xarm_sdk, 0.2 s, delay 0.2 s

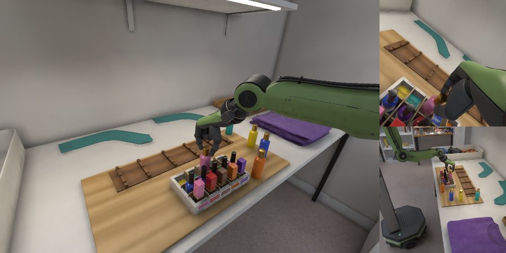R 512 -237 123, 0 0 -100, 98 -22 0, 15, tips 15 27 124, 15 69 125, 6 44 65, -10 41 58. Base. Camera 306 155 418, 51 -74 -45, -81 -58 3
arm.set_servo_cartesian([512.4, -236.7, 122.7, 179.9, -0.2, 77.5])
arm.set_gripper_position(130)
arm.move_thumb(15.1, 26.9, 124.3)
arm.move_index(15.4, 69.1, 125.1)
arm.move_middle(6.0, 44.2, 64.7)
arm.move_ring(-10.2, 41.2, 58.0)
base.move(0.0, 0.0, 0.0)

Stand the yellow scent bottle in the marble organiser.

arm.set_servo_cartesian([512.4, -236.7, 128.3, 179.9, -0.2, 77.5])
arm.set_gripper_position(150)
arm.move_thumb(15.2, 24.9, 124.3)
arm.move_index(15.5, 68.6, 125.1)
arm.move_middle(6.0, 43.4, 73.1)
arm.move_ring(-10.2, 40.2, 65.8)
